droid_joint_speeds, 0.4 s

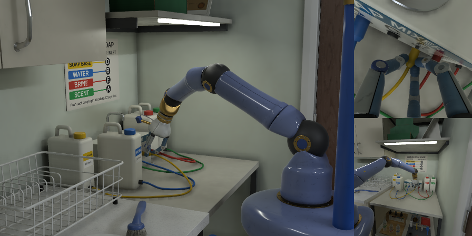R joints 6 57 -35 64 53 50 38, 715 -238 950, 44 0 -90, 1 -100 0, 10, tips 0 -18 149, 7 8 147, -6 8 146. Torso joints 549. Camera -163 1237 1389, 45 -88 -17, -89 -45 -1

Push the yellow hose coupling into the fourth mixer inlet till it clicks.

[0.03, 0.07, -0.01, -0.15, -0.02, 0.05, 0.07, 0.91, 0.000, 0.000, 0.000, 0.000, 0.000, 0.000, 0.000, 0.000, 0.000, 0.000]
